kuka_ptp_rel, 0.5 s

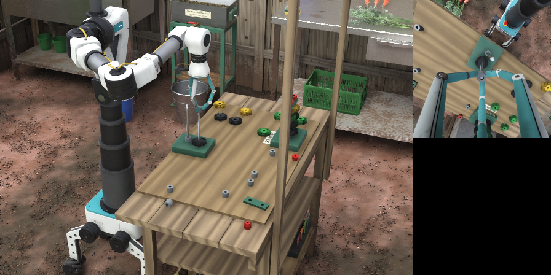R joints 88 41 -78 124 94 -100 -9, 476 -96 205, 0 0 -100, -4 100 0, 17, tips 0 -16 197, 12 8 198, -12 7 198. Torso joints 416. Base. Camera 1331 -1991 1290, -34 79 -51, 92 40 0

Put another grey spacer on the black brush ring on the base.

PTP_REL {A1 -2.14, A2 0.35, A3 -1.43, A4 0.35, A5 -2.90, A6 1.46, A7 -0.38}
GRIP(33.6)
